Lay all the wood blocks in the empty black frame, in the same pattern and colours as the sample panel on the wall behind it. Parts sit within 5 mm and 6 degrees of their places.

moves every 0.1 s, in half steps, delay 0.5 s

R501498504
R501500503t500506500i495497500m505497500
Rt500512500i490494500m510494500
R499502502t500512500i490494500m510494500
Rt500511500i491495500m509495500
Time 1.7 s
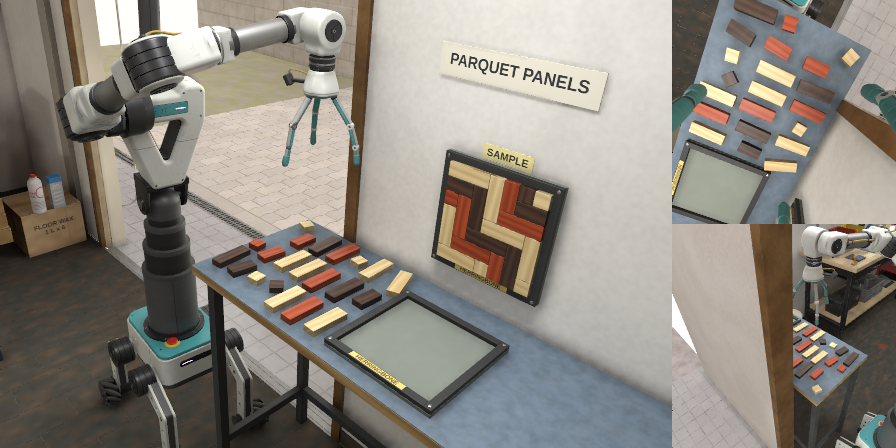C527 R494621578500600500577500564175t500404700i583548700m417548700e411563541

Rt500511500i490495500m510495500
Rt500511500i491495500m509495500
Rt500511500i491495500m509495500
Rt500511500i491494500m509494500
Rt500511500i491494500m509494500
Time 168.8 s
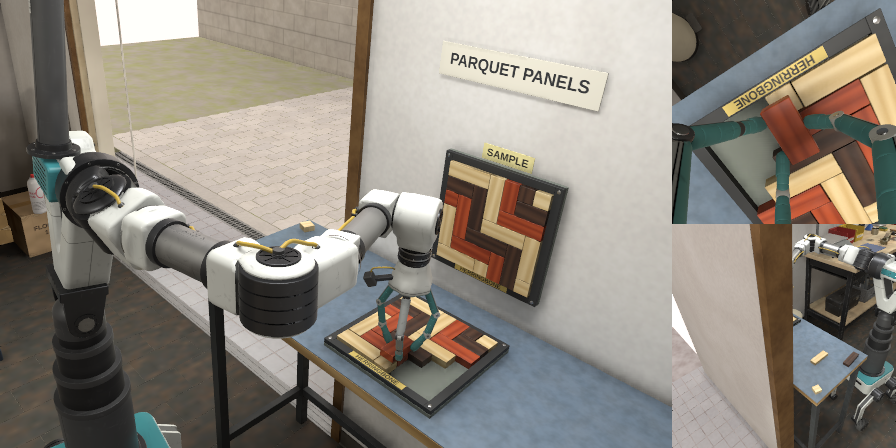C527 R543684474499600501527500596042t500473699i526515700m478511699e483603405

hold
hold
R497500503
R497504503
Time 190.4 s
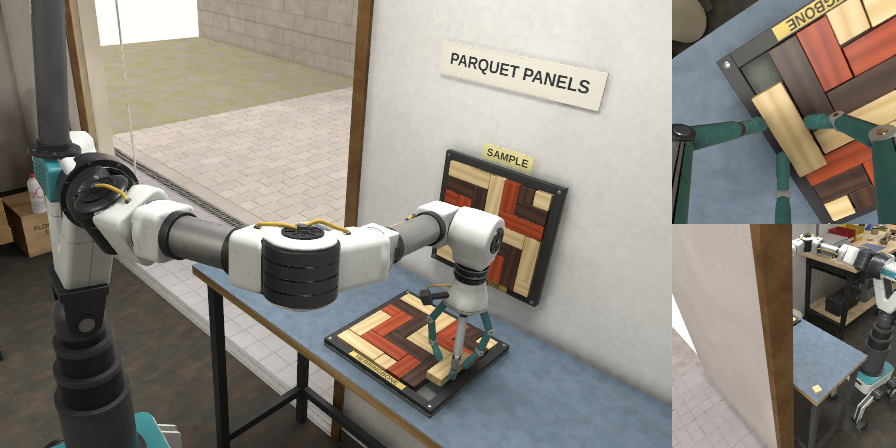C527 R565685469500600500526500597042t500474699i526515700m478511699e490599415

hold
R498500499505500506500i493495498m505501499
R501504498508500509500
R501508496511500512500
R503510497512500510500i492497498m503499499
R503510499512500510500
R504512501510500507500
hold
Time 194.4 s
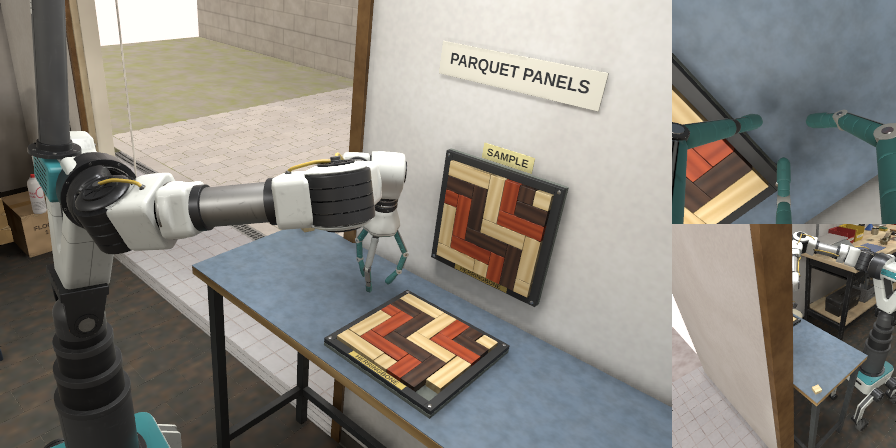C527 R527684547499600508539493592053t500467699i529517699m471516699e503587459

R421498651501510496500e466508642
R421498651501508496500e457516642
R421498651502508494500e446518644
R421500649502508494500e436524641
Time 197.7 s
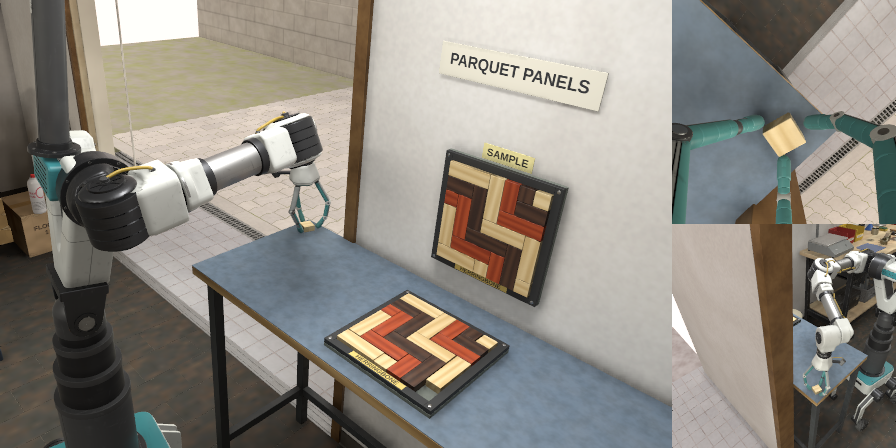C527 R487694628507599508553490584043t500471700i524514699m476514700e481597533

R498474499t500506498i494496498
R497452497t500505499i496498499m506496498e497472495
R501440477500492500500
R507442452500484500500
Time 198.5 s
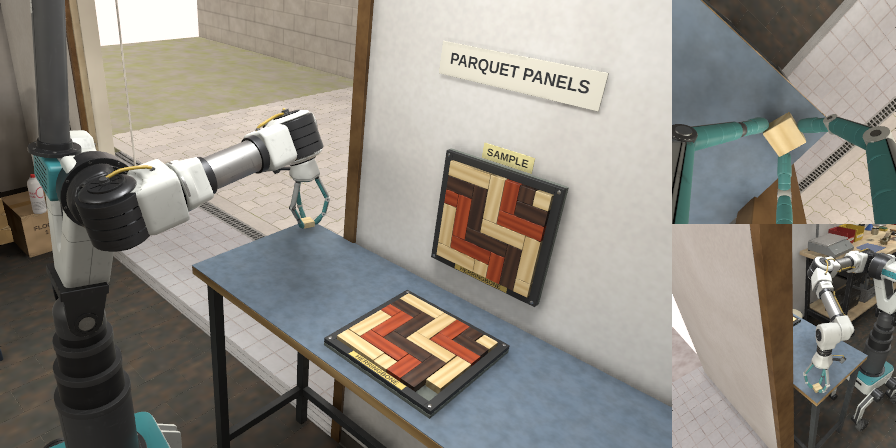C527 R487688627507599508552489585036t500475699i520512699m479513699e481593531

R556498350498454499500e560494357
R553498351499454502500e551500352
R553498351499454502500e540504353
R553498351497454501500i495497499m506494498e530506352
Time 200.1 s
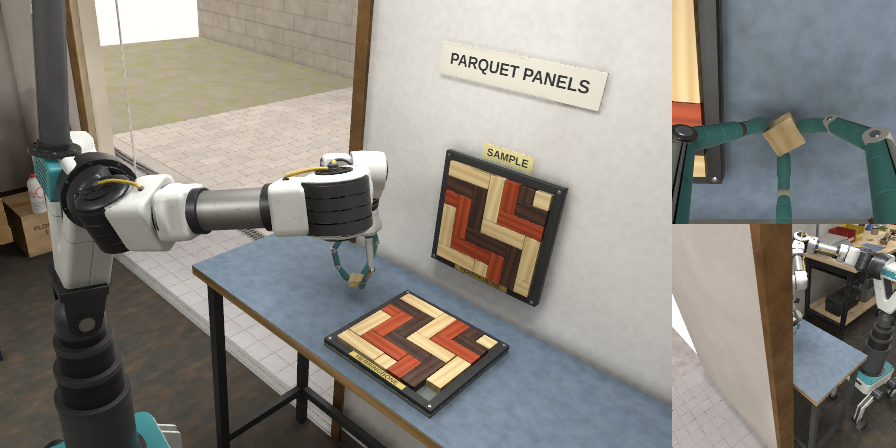C527 R523683535498599511458489590036t500474699i519512699m479512700e500591440

R555498352498454499500
R555498352498454499500
R553498351498454499500e464524442
R553498353498454499500e466518454
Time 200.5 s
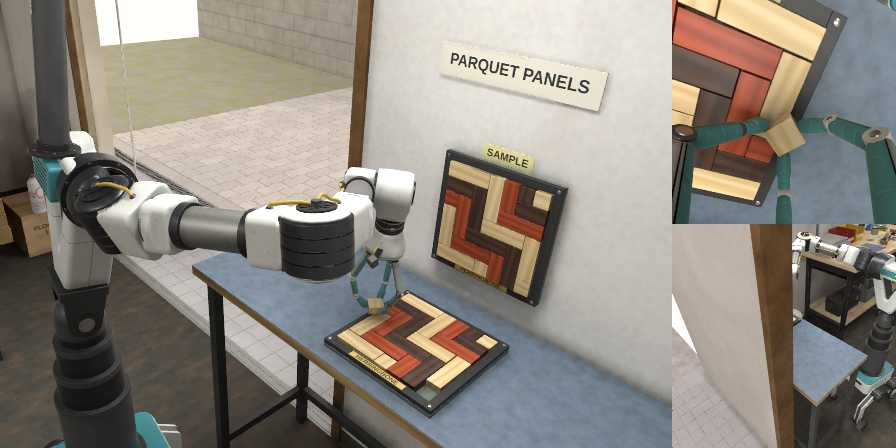C527 R532683510495599510436489576036t500474699i519512699m479512700e493596422

R550498363498454499500
R543502377498454499500
R533506408498460499500
R522510436499470497500i497498499m505495498
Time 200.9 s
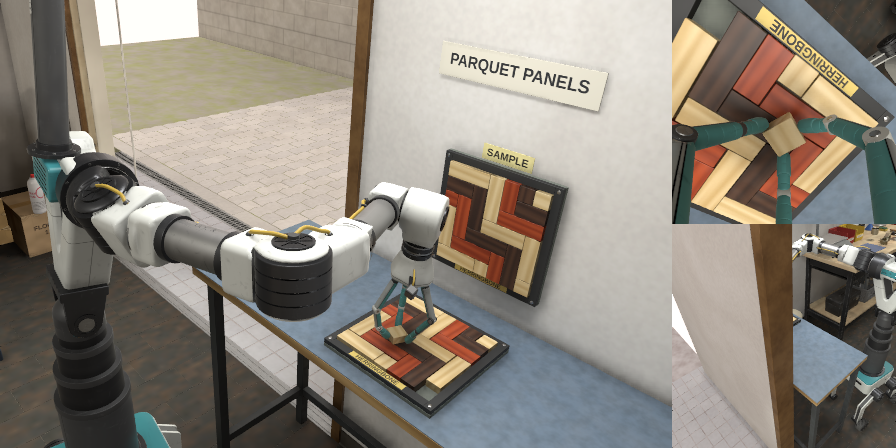C527 R542684484493599508418489557036t500474699i519512699m479512700e486601410

R511508466499482497500
hold
hold
hold
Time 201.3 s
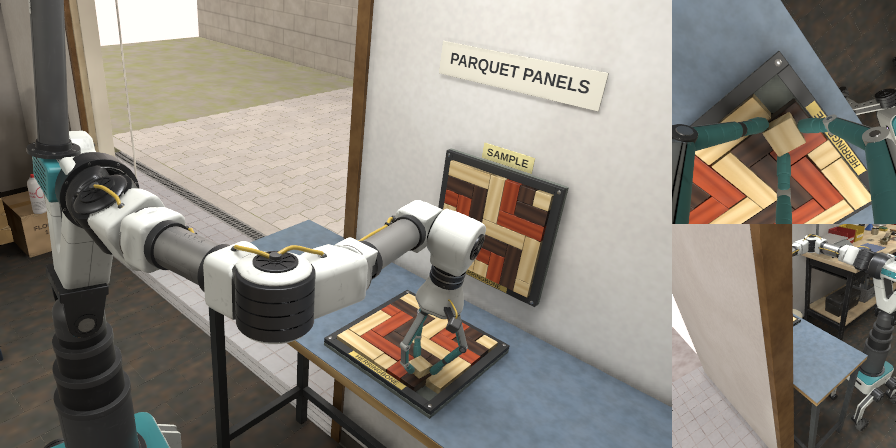C527 R550684463490599506407489534036t500474699i519512699m479512700e482604404

hold
hold
hold
R497496503
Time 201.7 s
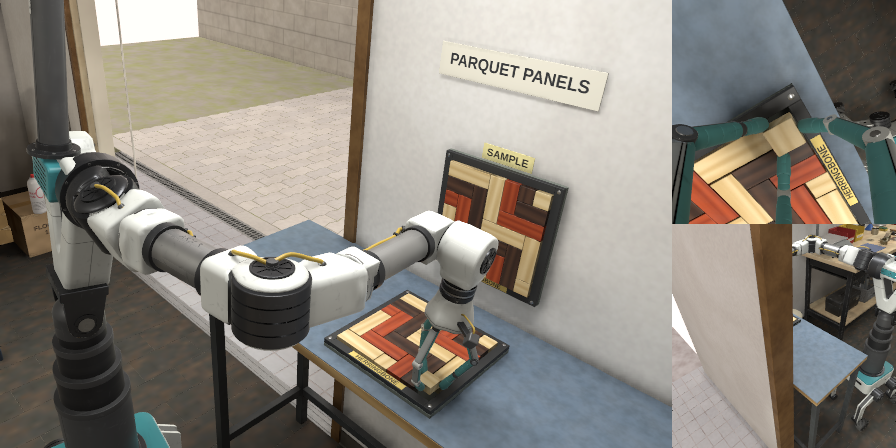C527 R552686458491599505404490527036t500475699i520512699m478512699e481605403

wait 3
R496500501504498499500
R496504499509496499500
R495508496511496497500
R495508494514498496500
R495510496512500495500
R495510496509500497500
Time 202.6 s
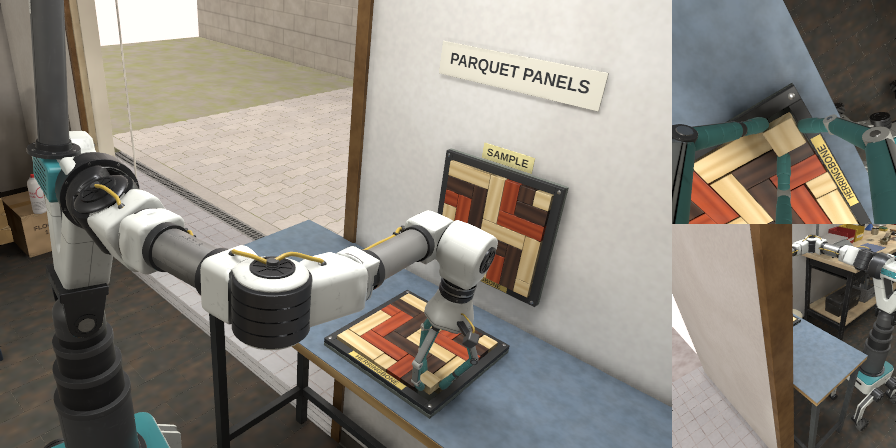C527 R552686459491599505404490526036t500475699i520512699m478512699e481605403

R496506499507500498500
hold
hold
hold
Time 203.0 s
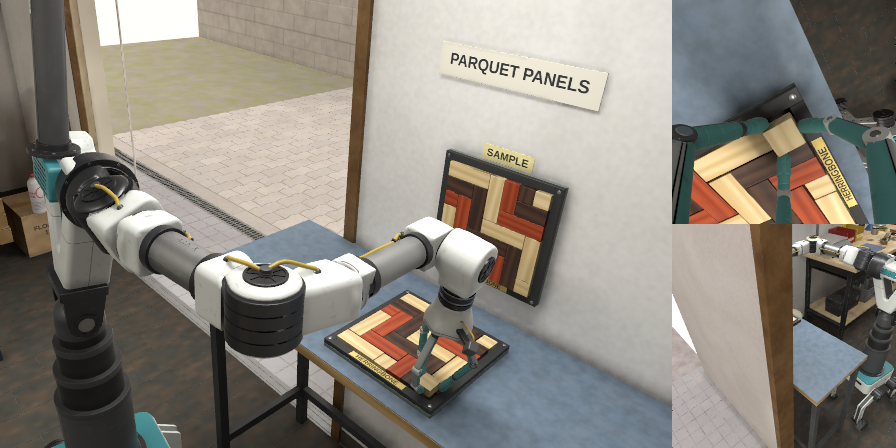C527 R552688459493599512403490524036t500475699i520512699m478512699e479607400

R496500499t500504499i498499499m504496499
Rt500501500i499500500m501499500
Rt500499500i501500500m499500500
Rt500499500i501500500m499501500
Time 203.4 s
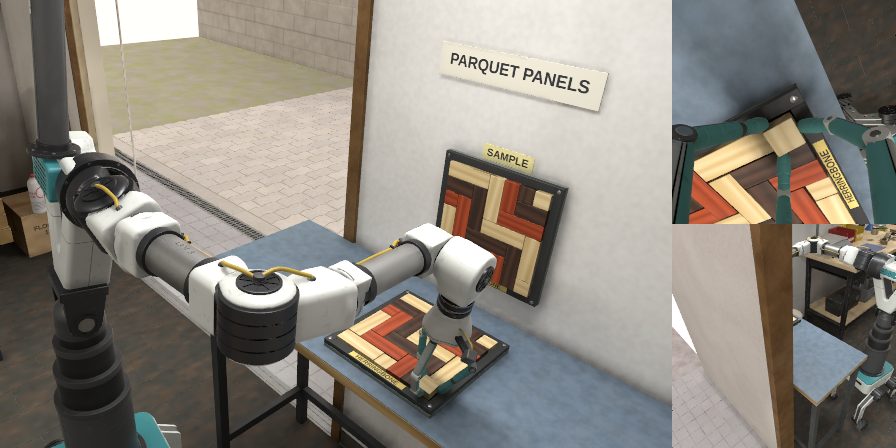C527 R552689459493599515403490524036t500475699i520512699m478512699e478607399

R497496501t500498500i502501500m498501500
R497492501t500498500i502502500m498501500
R497484501t500496500i503502500m497501500
R497476501t500498500i504502500m498501500
R498464506496500499500
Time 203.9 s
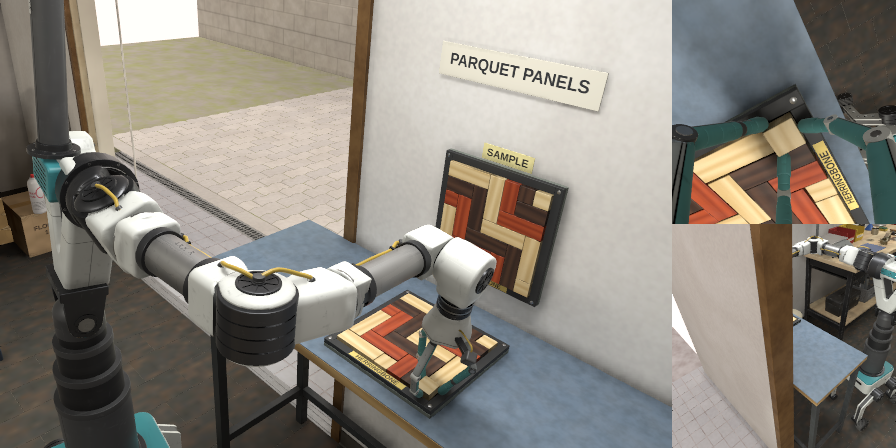C527 R552689458493599515403490524038t500473700i520512699m477513700e477607399

R503454511494500498500
R512446521493500496500i501500500
R518444529489500494500
R523442534487500494500
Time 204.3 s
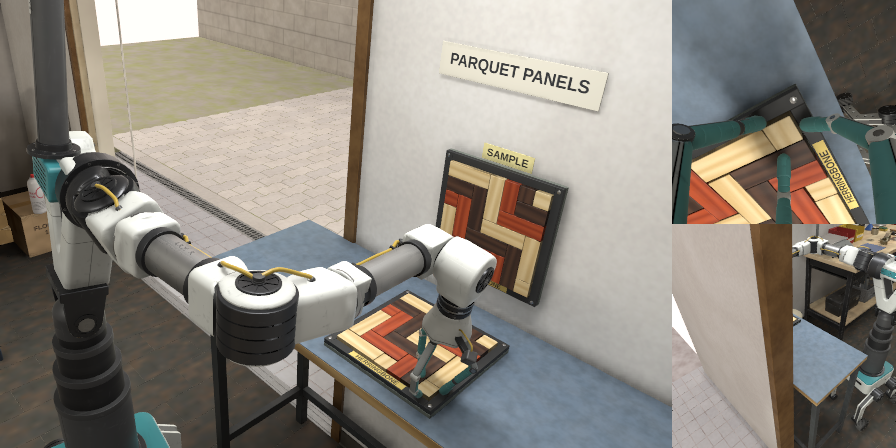C527 R552688458493599515403490524045t500470700i523514699m474514700e477607399

R522444536487500496500
R521442534487500496500
R518434531487500494500
R514394523489500494500e520454536
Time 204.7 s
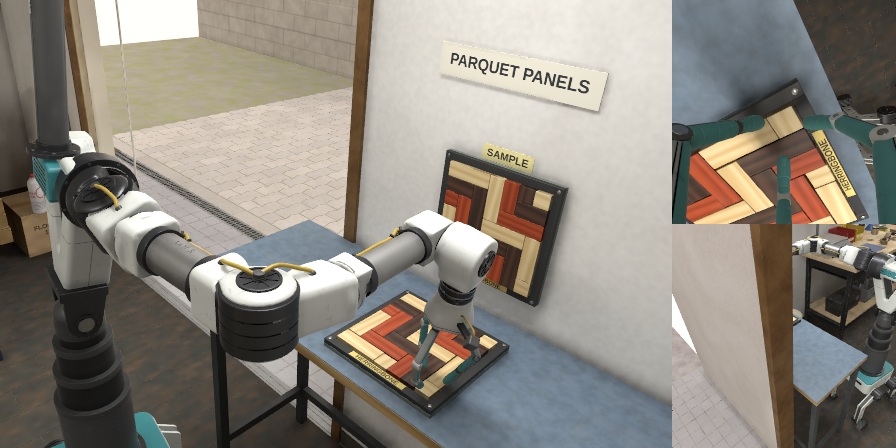C527 R553681460495599512403492524047t500470700i526515699m474515700e480605401

R507356517491500495500e515446532
R503376509e512452527
R496426505
hold
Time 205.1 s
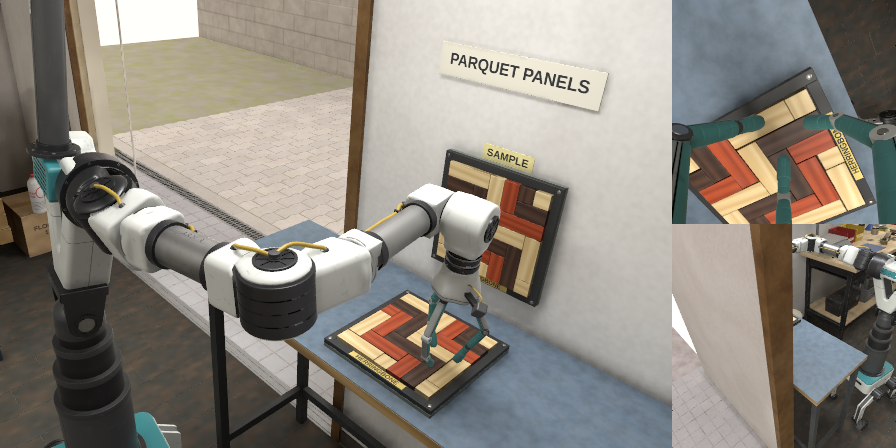C527 R557673465497600506403496525047t500470700i526515699m474515700e484602406

hold
R498496499
hold
hold
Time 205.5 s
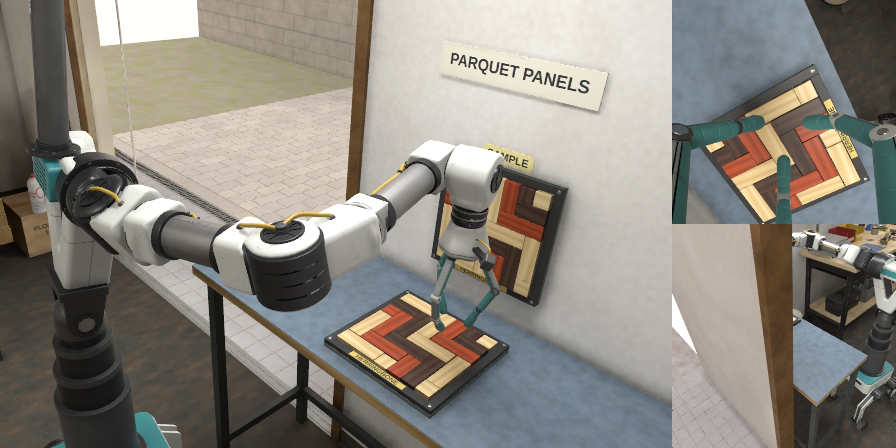C527 R560653468500600500403500525047t500470700i526515699m474515700e487593412

hold
hold
hold
hold
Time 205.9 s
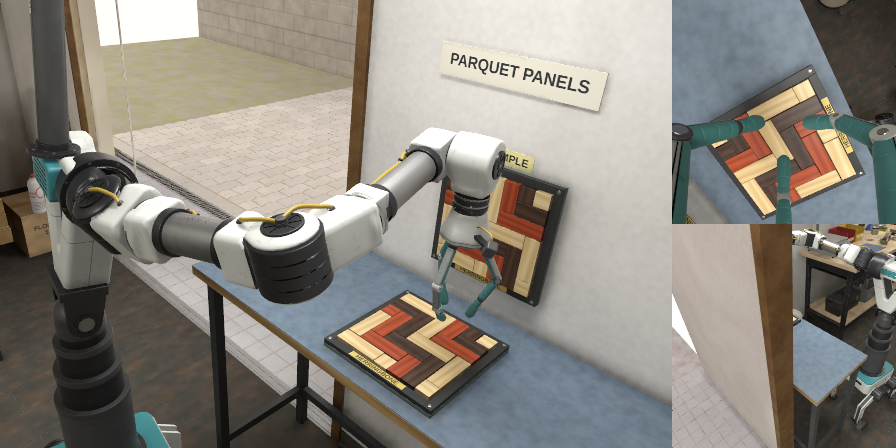C527 R559651468500600500403500525047t500470700i526515699m474515700e487593412

hold
hold
hold
hold
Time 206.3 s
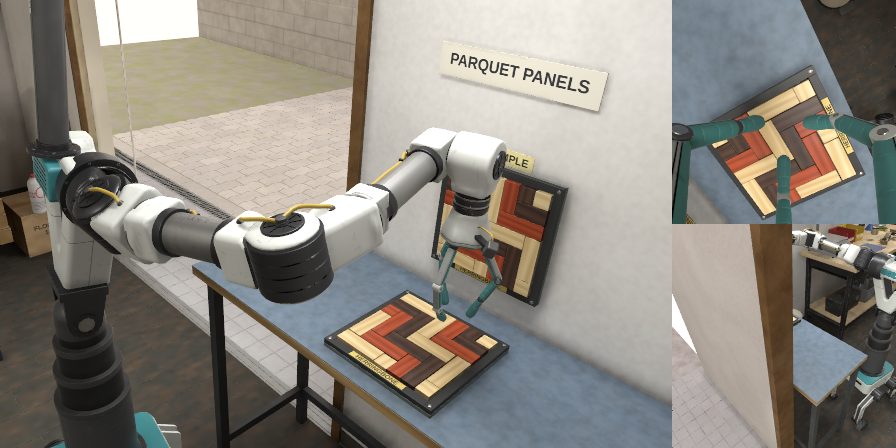C527 R560651468500600500403500525047t500470700i526515699m474515700e487593412

hold
hold
hold
hold
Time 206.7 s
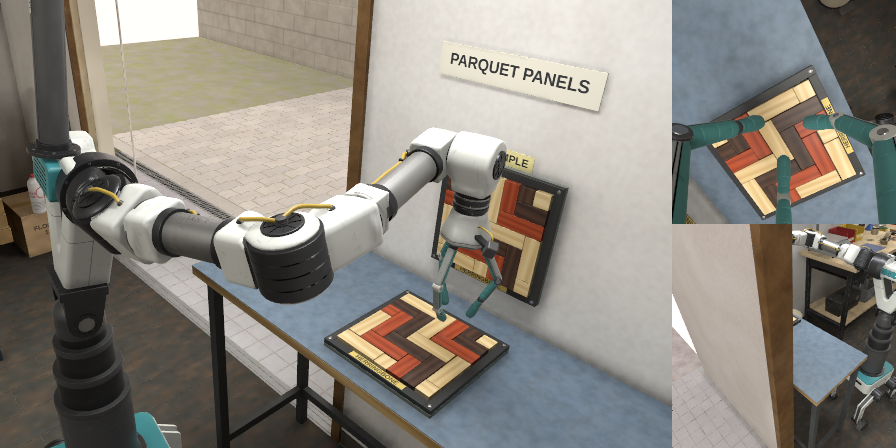C527 R560651468500600500403500525047t500470700i526515699m474515700e487593412

done
